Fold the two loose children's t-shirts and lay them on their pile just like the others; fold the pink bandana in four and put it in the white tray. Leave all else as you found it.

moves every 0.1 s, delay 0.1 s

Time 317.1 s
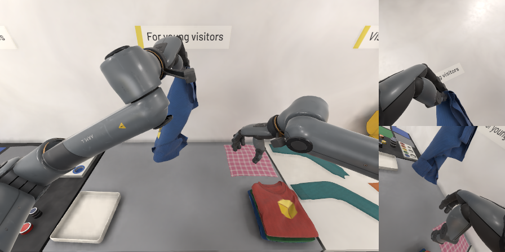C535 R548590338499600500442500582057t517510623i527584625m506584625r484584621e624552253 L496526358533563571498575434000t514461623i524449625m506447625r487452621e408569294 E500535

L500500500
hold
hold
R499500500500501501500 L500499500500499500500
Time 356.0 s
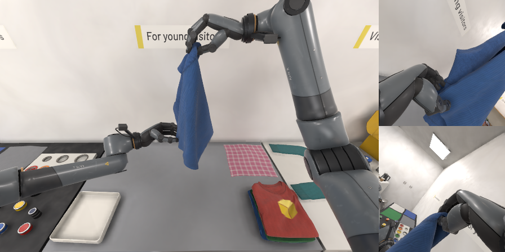C535 R503515363430570512431429516000t516544621i524557624m506557624r487552621e578563300 L487590360597509476476500403036t517479623i526427625m506427624r485427621e387564276 E500535

hold
hold
hold
hold
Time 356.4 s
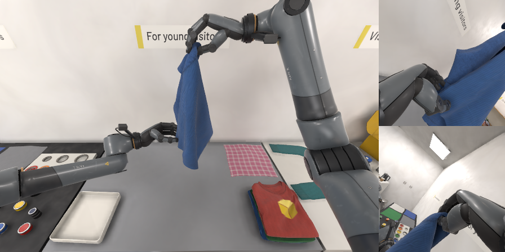C535 R503515363430570512431429516000t516544621i524557624m506557624r487552621e578563300 L487590360597509476476500403036t517479623i526427625m506427624r485427621e387564276 E500535

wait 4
L499503500500503500500i500501500r500503500
L497505500500505500500t500492499i500505499m500502499r501506500
L497504500500506501500t501481496i499511498m500505499
L498503500500506500500t502479495i499512498m500507499
